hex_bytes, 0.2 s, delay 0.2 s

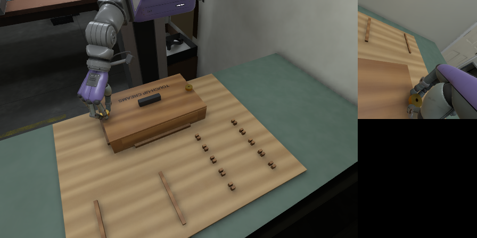R -237 482 450, -1 100 -1, -26 -1 -97, 18, tips 15 30 122, 24 61 123, 6 65 123, -8 28 64, -17 31 57. Base. Camera 1384, 0 75 66, 100 0 0

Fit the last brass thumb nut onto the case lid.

802800805800800800F6B800800800800800800800800800800800800800800800800800800
